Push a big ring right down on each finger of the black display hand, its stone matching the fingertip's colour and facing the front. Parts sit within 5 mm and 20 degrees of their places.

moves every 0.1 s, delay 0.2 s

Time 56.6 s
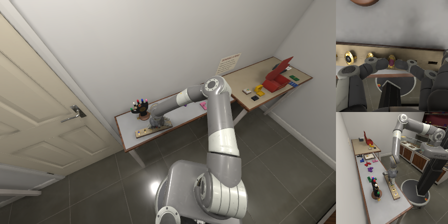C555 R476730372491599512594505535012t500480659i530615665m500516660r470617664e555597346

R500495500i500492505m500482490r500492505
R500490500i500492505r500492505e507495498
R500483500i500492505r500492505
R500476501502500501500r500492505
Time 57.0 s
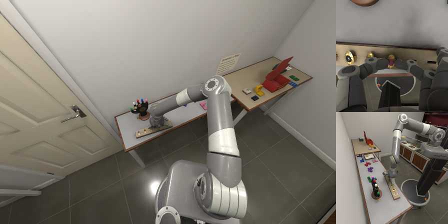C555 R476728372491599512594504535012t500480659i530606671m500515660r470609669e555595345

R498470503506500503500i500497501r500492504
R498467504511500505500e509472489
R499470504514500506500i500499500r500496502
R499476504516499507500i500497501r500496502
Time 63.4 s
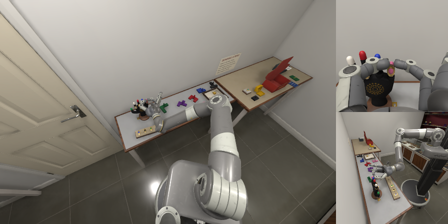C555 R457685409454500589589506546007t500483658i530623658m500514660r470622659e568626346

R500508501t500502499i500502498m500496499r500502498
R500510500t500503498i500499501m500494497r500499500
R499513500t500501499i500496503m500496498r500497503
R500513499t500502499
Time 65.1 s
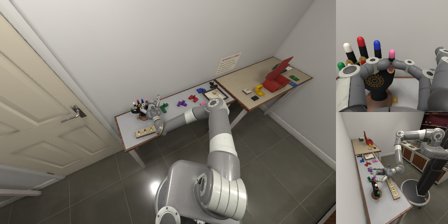C555 R458691405454500589589506546006t500483658i530606671m500512659r470608670e568631345

R498492464491502495500i500511493m500506501r500508494
R494496467487502494500t500498500i500513490m500505501r500514490
R492499471486502493500i500511491e496485503
R492502474485502492500r500508494e490484504
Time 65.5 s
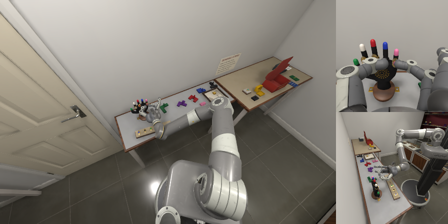C555 R458688393456511589590505544015t500479658i530615665m500517659r470610669e572627344

R490504475484502491500i500509492r500505496e489486504
R490505477484502491500m500501500r500505495e488488504
R490507477484502492500r500505495e486490504
R489508478484502492500e482491504
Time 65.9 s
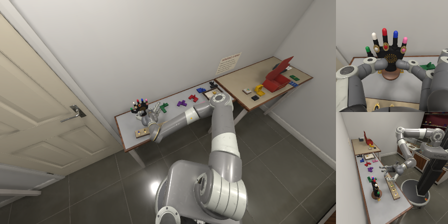C555 R455688382461536585592504540017t500478658i530620661m500519660r470620661e567620346

R489509479484502491500i500503497r500503497
R489511480484502491500
R489512481484502492500r500503497
R490513482484502492500r500503497
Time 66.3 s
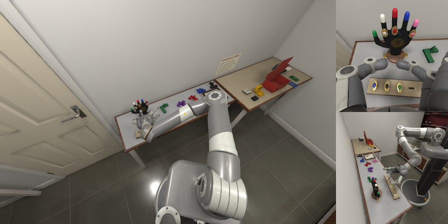C555 R450695372470560574593501537018t500478658i530623659m500519660r470619662e558618348

R490514484484502492500r500506494e480495502
R489516485484502492500e477501501
R489518485484502491500e477504501
R490521486484501491500
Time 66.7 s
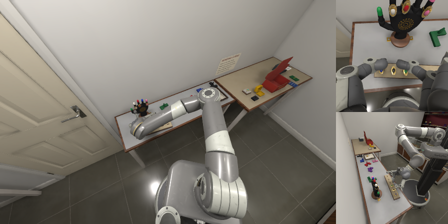C555 R445702363482581556594498533018t500478658i530623659m500519660r470618663e549616349

R490524488485501493500
R492529491489501495500
R494531493493501496500e485520499
R496525496e492520499
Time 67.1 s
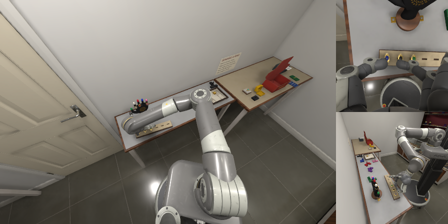C555 R442711358492592539595495532018t500478658i530622659m500519660r470619662e539619349

R498517499
R500509500
hold
hold
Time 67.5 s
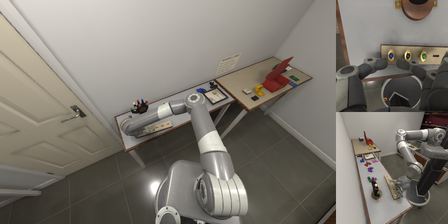C555 R440721356495593535595493532018t500478658i530622659m500519660r470619662e536626348

hold
hold
R499505503
R498511505
R498516505499500500500
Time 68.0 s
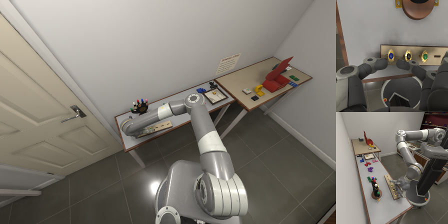C555 R440722357494593536595494532018t500478658i530622659m500519660r470619662e536626348

R499518504e500513499
R500515503e501512499
R500509501e500508499
R500504500
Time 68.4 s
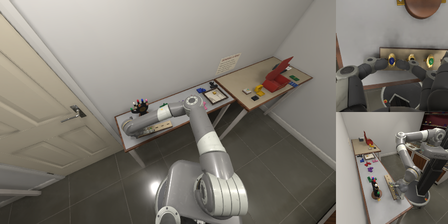C555 R439729359495594535595494532018t500478658i530622659m500519660r470619662e535631348

hold
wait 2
Rt500505500i500502498m500495500
hold
Rm500495500
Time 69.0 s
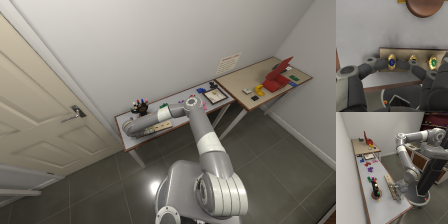C555 R439730359494594535595494532017t500479658i530622659m500519660r470619662e535632348

Rt500500499m500497498
Rt500502498i500501499m500494496r500503497
Rt500504498i500499501m500493496r500502499
Rt500505498i500498502m500493497r500501500
